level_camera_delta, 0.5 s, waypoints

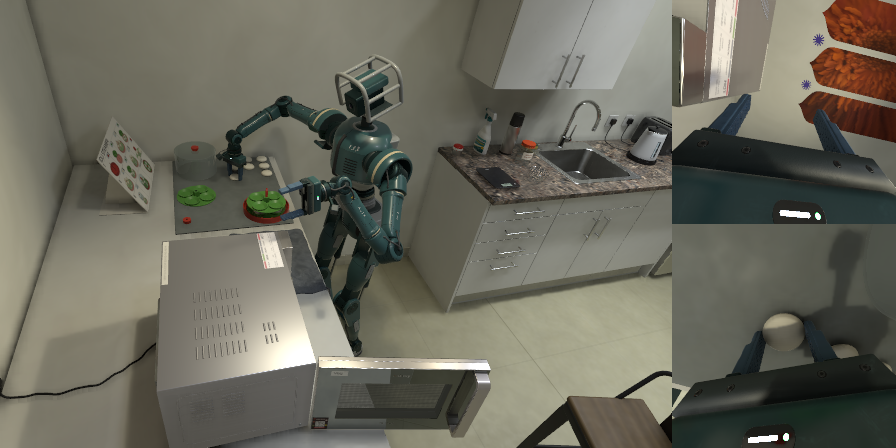R -378 1130 1877, 0 100 1, -85 0 52, 55. L -76 748 1101, -83 9 -55, -9 -100 -3, 88. Base. Camera 2056, 7 59 81, 99 -11 0

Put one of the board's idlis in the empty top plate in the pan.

R500450500500500499495 L500500499499500500500 B500500500
